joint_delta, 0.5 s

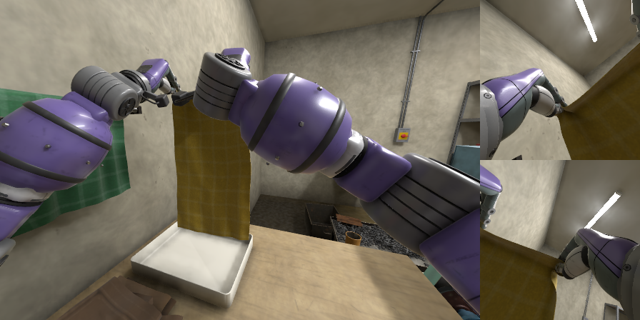R joints 136 9 -64 85 -9 -79 64, 660 13 576, 96 -13 -24, 23 -3 97, 0, tips 14 45 122, 17 55 125, 3 52 124, -13 49 122. L joints 120 34 -38 85 19 -40 38, 716 190 577, 96 -13 -24, -24 3 -97, 0, tips 9 -44 123, 21 -45 124, 3 -54 128, -12 -47 122. Torso joints 331. Base. Head 0 12. Camera 205 0 466, 98 0 -20, 0 -100 0

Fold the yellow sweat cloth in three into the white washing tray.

Rt505521489i502482492m501493497r500500500 L500500500500501501500500t510471485i498515492m502513492r500499500 B500500500 E511522
